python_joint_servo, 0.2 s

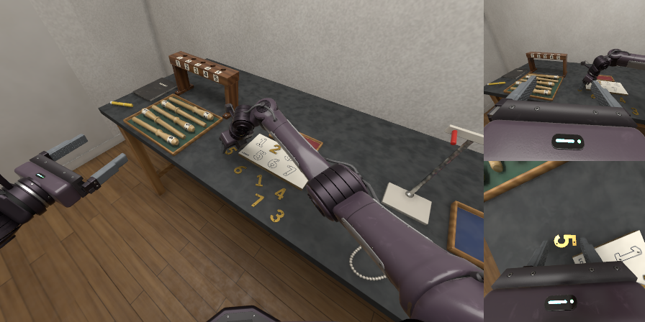R joints 61 -1 -34 38 -54 -51 -129, 713 -2 35, 37 21 -91, 50 -87 0, 63. L joints -9 15 48 135 -72 -3 -132, 466 284 283, 87 -48 -7, -49 -87 -8, 110. Torso joints 688. Camera 134 -3 597, 66 -5 -75, -7 -100 0
right.servo_j([1.058, -0.021, -0.598, 0.657, -0.938, -0.893, -2.251])
right.gripper.move(0.063)
left.servo_j([-0.151, 0.262, 0.836, 2.364, -1.257, -0.048, -2.301])
left.gripper.move(0.110)
torso.move(0.688)

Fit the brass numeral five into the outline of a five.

right.servo_j([1.058, -0.022, -0.600, 0.652, -0.931, -0.890, -2.255])
